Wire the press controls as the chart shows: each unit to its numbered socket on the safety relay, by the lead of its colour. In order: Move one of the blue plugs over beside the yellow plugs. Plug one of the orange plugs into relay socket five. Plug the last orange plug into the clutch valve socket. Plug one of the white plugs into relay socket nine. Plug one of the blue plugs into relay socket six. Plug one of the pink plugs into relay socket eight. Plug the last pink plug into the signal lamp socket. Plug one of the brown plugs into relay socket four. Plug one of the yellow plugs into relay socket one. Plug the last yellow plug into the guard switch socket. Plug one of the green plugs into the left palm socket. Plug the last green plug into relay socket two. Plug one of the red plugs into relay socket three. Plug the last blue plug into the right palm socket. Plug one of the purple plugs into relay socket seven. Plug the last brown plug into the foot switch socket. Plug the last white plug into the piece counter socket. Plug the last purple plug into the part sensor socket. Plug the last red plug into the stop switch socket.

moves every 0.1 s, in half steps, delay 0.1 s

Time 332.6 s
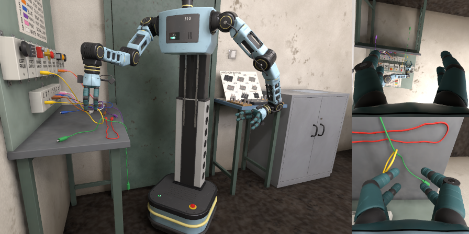C513 R415538462492600497534500406040t518472631i519528631m481528631r481472631e439483537 L604569535413539471536513408112t519566631i519434631m481434631r481566631e618484526

hold
hold
hold
hold
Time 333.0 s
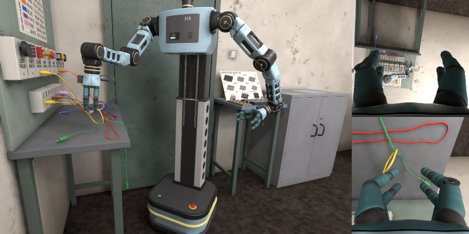C513 R415538462492600497534500406040t518472631i519528631m481528631r481472631e439483537 L604569535413539471536513408112t519566631i519434631m481434631r481566631e618484526

hold
hold
hold
hold
